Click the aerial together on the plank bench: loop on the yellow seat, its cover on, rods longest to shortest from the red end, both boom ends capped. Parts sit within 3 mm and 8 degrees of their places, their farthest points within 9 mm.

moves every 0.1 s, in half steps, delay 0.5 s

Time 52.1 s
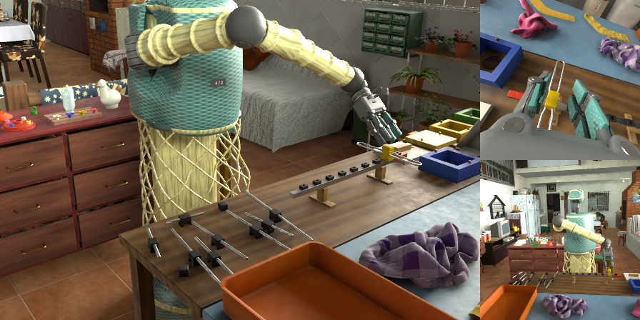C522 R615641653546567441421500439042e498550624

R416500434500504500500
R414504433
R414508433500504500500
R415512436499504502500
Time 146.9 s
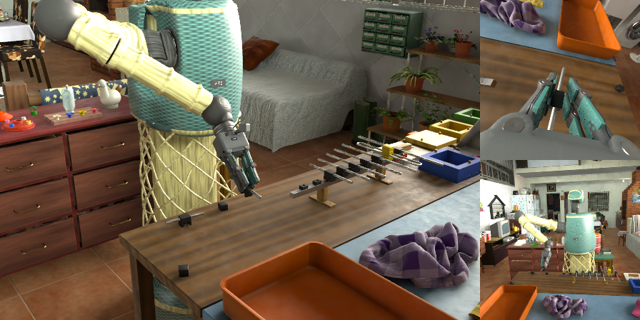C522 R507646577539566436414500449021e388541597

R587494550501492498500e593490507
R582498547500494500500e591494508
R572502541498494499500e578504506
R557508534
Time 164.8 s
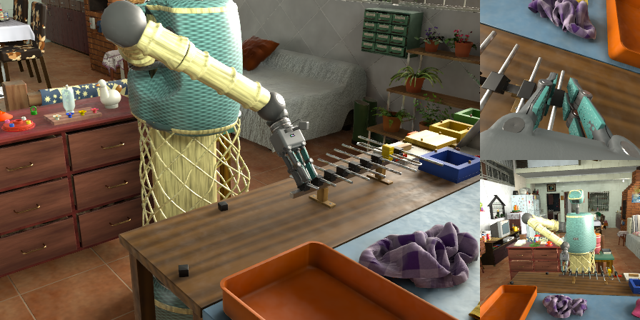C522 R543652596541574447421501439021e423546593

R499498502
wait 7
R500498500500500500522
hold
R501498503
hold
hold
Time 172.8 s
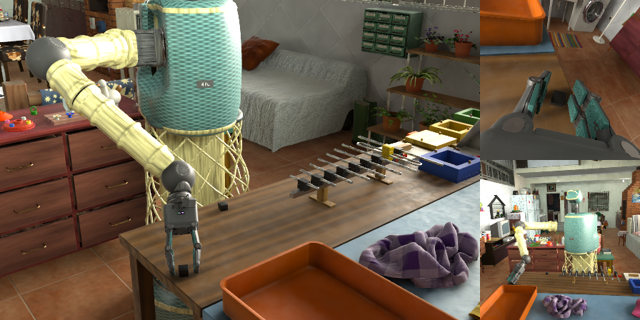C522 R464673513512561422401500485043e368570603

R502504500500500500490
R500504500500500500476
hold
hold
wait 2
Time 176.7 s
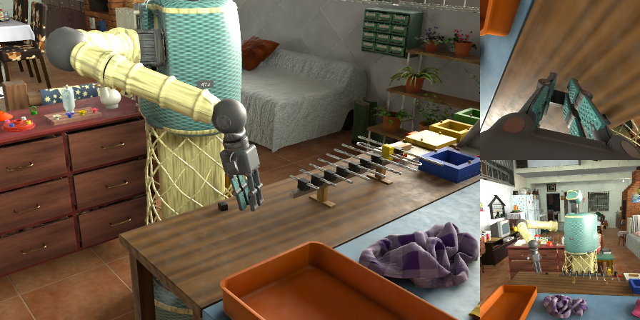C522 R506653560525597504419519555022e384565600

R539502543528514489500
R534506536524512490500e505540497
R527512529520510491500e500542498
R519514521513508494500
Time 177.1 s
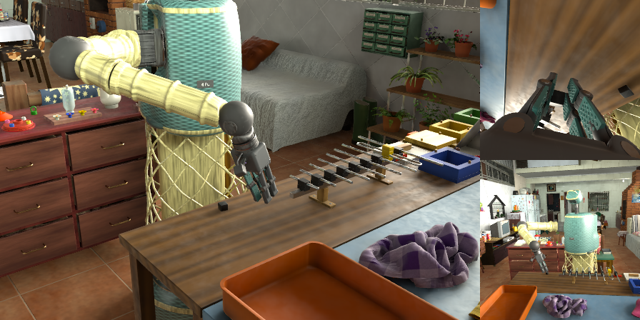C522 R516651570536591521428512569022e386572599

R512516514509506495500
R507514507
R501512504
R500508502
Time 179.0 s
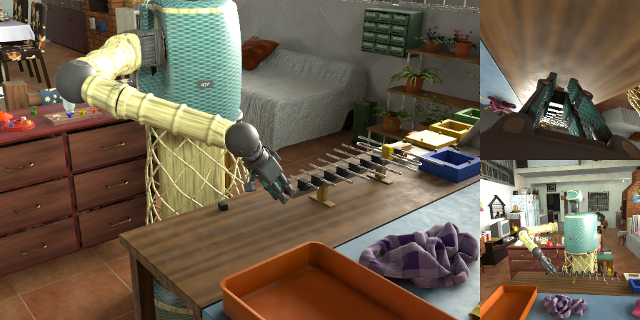C522 R526659582549579537439500579022e387585599

hold
R500500500
R500500500
hold
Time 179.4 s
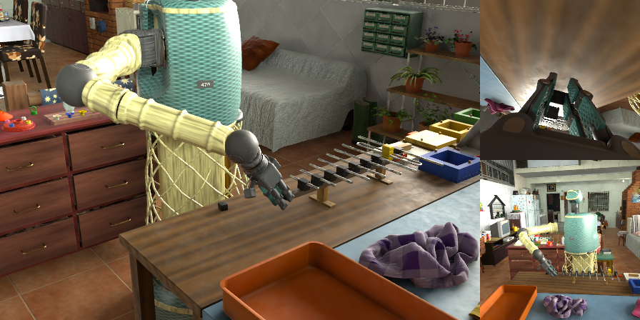C522 R526664583549579537439500579022e387587599

hold
R504500503
R505500505
R509500508
R511498508
R511498508
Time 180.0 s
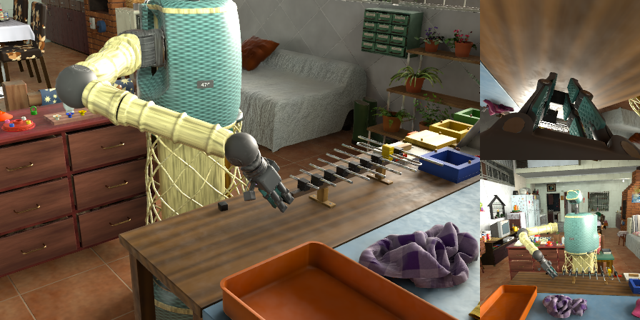C522 R526665584549579537439500579022e387588599

R511500508
R511500508
R507500505
hold
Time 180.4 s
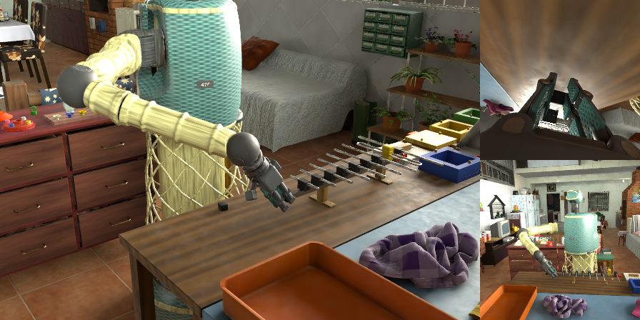C522 R527665585549579537439500579022e389588598

hold
hold
R504500503
R505500505
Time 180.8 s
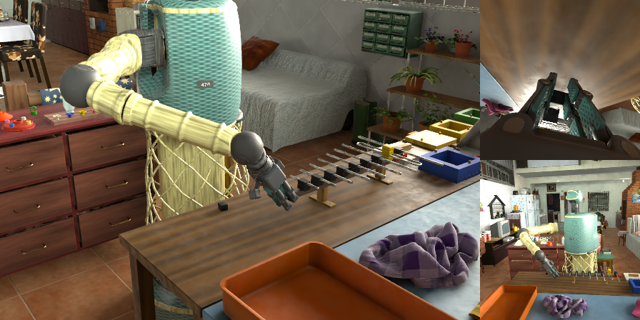C522 R529665586549579537439500579022e390588598

R509500506
R513500508
R515500509
R514500511
R514500511
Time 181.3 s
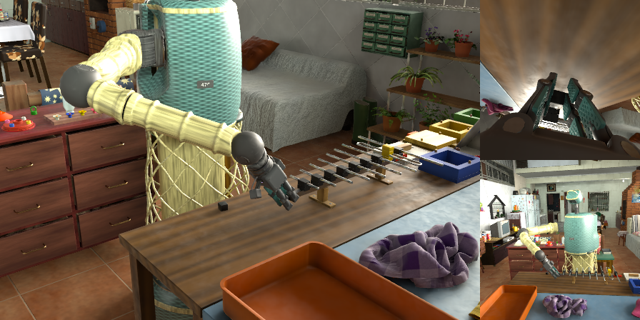C522 R530665587549579537439500579022e390588598

R516500511
hold
hold
R513500508
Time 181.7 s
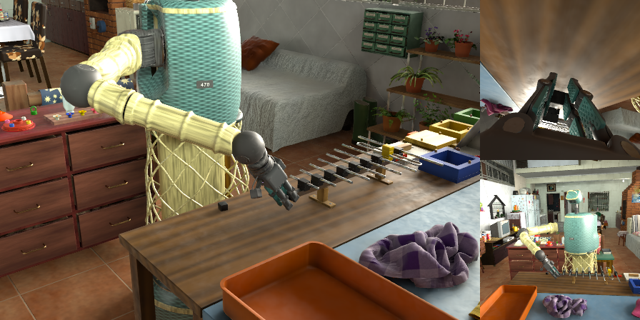C522 R530665587548579537439500579022e391587598

R507500505
R502500502
R500500500
R500500500
R500500500
R498500500
hold
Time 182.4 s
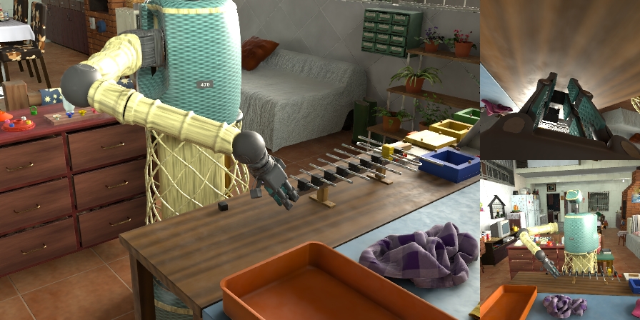C522 R530665587548580537439500579022e391587598

R498500498500500498521
hold
R498498500
R504498503
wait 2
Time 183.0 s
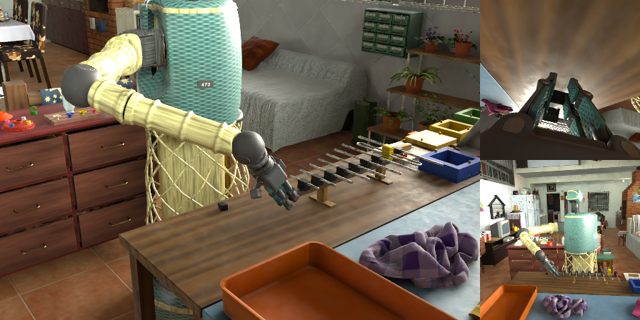C522 R530665587548579537439500579022e390588598

hold
R498498500
R496496497
R496492497
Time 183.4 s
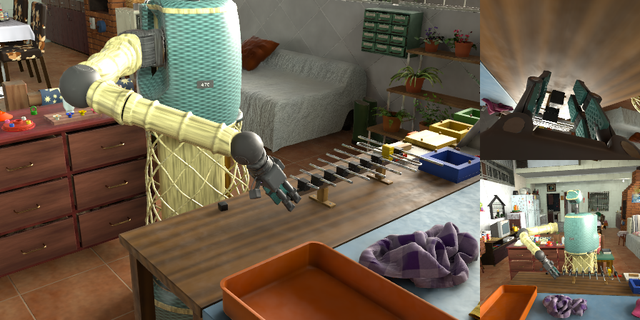C522 R530665587549579537439500579043e390588598

R496486497
R492478497498500502500
R489474496495498503500
R486472500491494503500
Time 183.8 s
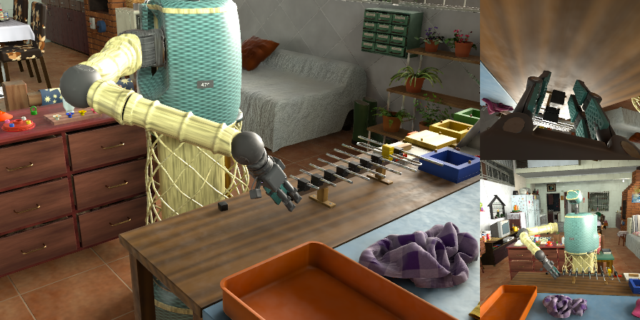C522 R530665587549579537439500579043e390588598

R484474501485492504500
R479480505481490505500
R476484508477488506500e487460504
R474490510472486507500e489460504
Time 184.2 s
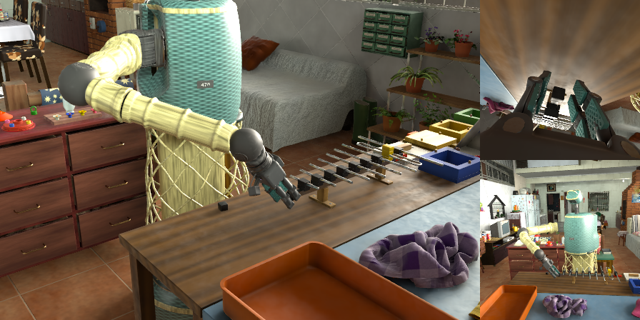C522 R528661586548580536439501579043e388584598

R472492509470484507500
R472494511470482509500
R474494512468484509500
R476496512468484507500
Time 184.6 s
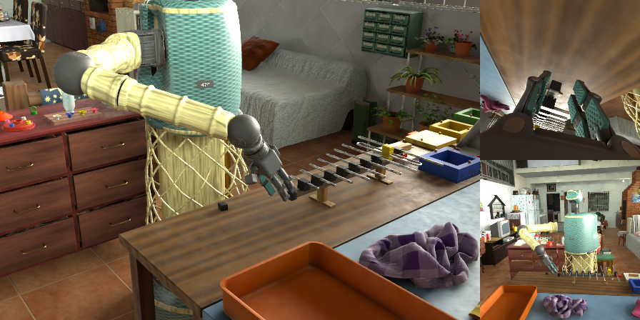C522 R525657586545584531435507575043e386578599

R474496512470484509500
R474496510470484509500
R474498512468484509500
R474500512468484509500
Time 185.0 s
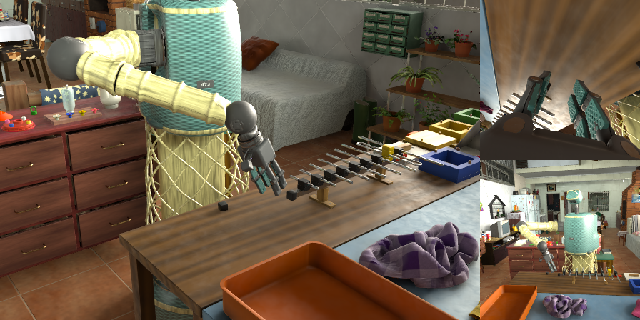C522 R518655588537591516425519564043e383568600

R474498512470484509500
R474500512470484509500
R474502512468484509500
R474500512468484509500
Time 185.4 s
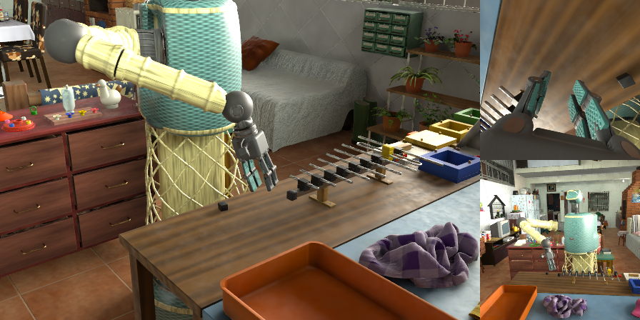C522 R512654590531595498417528549043e382557602

R474498512470484507500
R474500512470484507500
R472502511468484509500
R474500512468484509500
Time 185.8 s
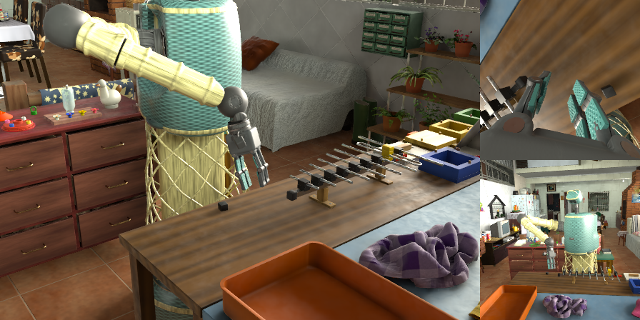C522 R506655593527594478410533530043e382548605

R476500512468484509500
R476502512470484509500
R473504514470484509500
R473504514468484507500
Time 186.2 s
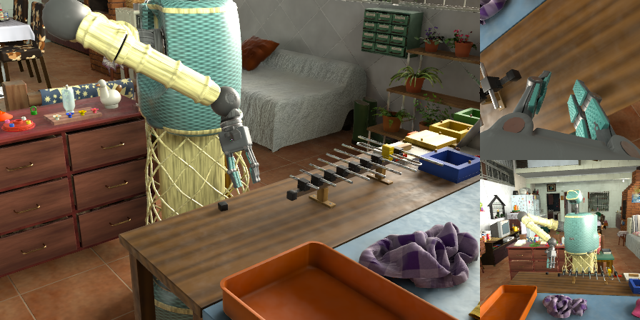C522 R500655595526588460406533511043e382543606

R474504512468484507500
R474506512468484509500
R476506512468484509500
R478508512470486507500
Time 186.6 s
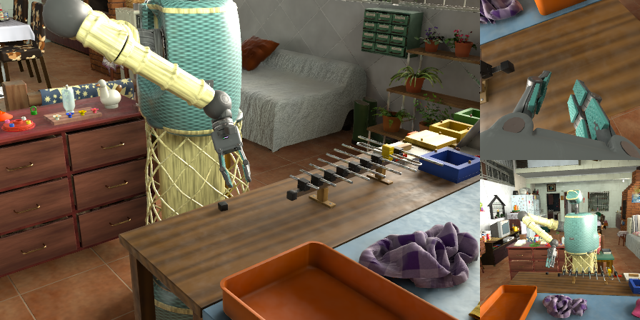C522 R494655598527578443404527491043e382542606

R478508510472486507500
R480512511477488506500
R484516509481490505500
R489520506485492504500
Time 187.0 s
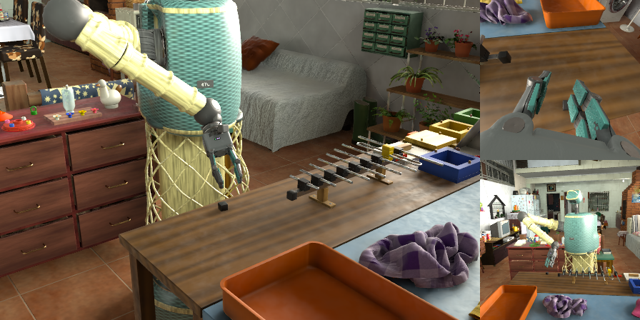C522 R488656601532562428405516471043e383545605

R493520503489496502500
R496516501
R500512502
hold
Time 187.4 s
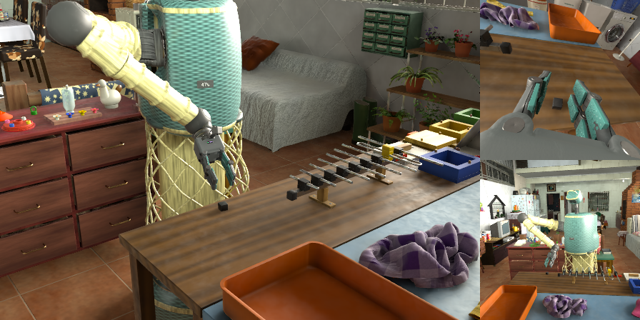C522 R483658603537548421409505460043e385549604

R500504500
hold
hold
hold
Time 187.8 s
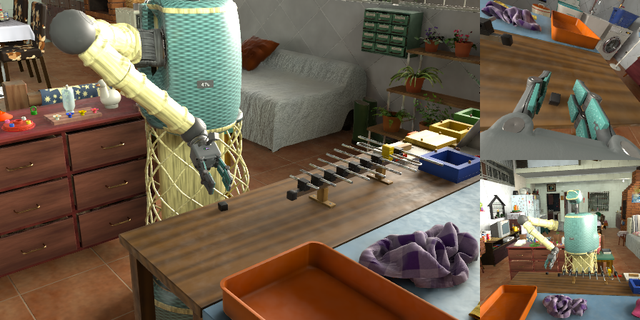C522 R481662604539544419410501457043e387553602

hold
hold
R502502498
R503506494500498500500
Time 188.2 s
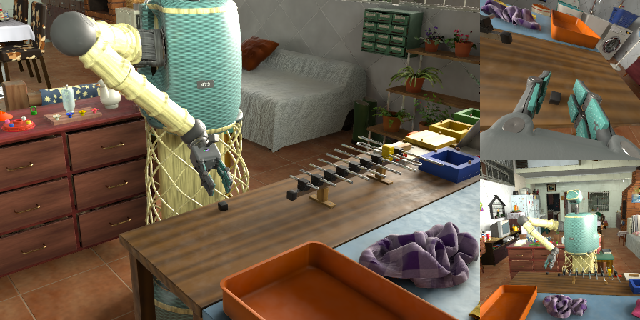C522 R481663604539544419410501457043e387554602

R506514487500496502500
R510522479500496502500
R510528479498496500500e509516495
R507530485500496500500e509518495
R503528492e507518495
R502522498500498500500e507516495
